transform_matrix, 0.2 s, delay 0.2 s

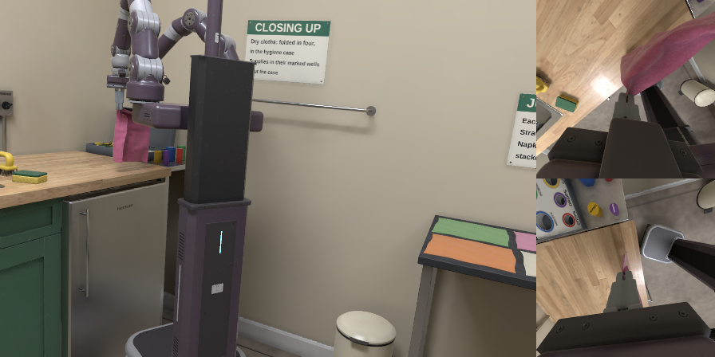R 451 12 1179, 0 0 -100, -90 -43 0, 2. L 362 178 1186, -1 0 -100, -42 -91 0, 2. Base. Camera -1436 775 1270, 78 -60 -18, -60 -80 9
right matrix: 0.435 -0.900 -0.004 0.451 -0.900 -0.435 0.001 0.012 -0.003 0.003 -1.000 1.179; gripper: 0.002
left matrix: 0.909 -0.417 -0.006 0.362 -0.417 -0.909 0.003 0.178 -0.007 -0.001 -1.000 1.186; gripper: 0.002
base: 0.000 0.000 0.000

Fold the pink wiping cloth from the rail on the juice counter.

right matrix: 0.436 -0.900 -0.004 0.451 -0.900 -0.436 0.002 0.012 -0.003 0.003 -1.000 1.179; gripper: 0.000
left matrix: 0.910 -0.416 -0.005 0.362 -0.416 -0.910 0.004 0.178 -0.006 -0.002 -1.000 1.186; gripper: 0.000
